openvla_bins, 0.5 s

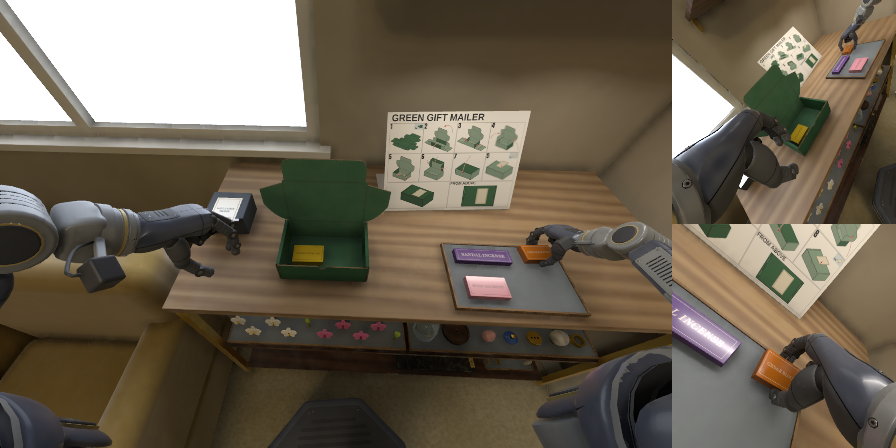R 564 83 736, 0 64 77, 1 -77 64, 49, tips 15 19 125, 24 83 125, 7 84 125, -10 40 66, -22 39 59. L -197 58 448, 19 61 76, -59 70 -41, 36, tips 16 -21 125, 24 -72 126, 6 -72 125, -10 -40 66, -21 -39 59. Base. Head -3 50. Camera 647, 0 -64 -77

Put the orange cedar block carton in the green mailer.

128 128 128 128 128 128 84 129 140 125 127 121 127 127 121 126 128 128 124 129 128 125 128 128 128 128 128 128 97 128 128 128 128 128 128 128 128 128 128 128 128 128 128 128 128 128 128 128 128
